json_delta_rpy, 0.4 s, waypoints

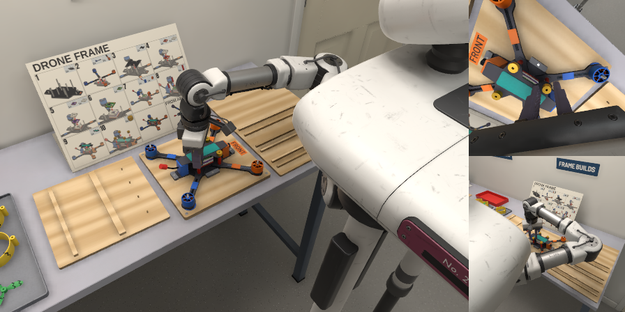R 597 145 73, 0 0 -100, -75 66 0, 24. Base. Camera -48 486 800, 58 -41 -70, -56 -83 2

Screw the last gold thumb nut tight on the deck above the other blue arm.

{"arm": {"position": {"x": 0.0, "y": 0.0, "z": -0.1}, "rotation": {"roll": 0.0, "pitch": 0.0, "yaw": 10.7}, "grip": 0.08}}
